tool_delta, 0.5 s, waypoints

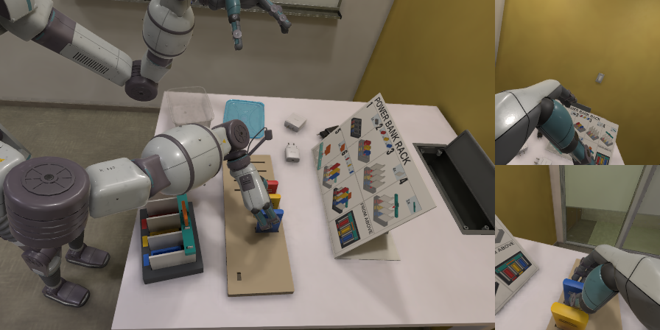R 139 764 513, 47 88 4, 9 0 -100, 26, tips 21 35 153, 34 81 155, 9 81 154. L 74 383 810, 52 53 -67, -85 22 -48, 119, tips 21 14 152, 30 -130 154, 6 -130 154. Base. Camera 876, 7 74 67, 100 -10 0

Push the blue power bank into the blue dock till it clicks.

R499500501501500499491t500505500i500495500m500494500 L500500500500500500500 B500500500
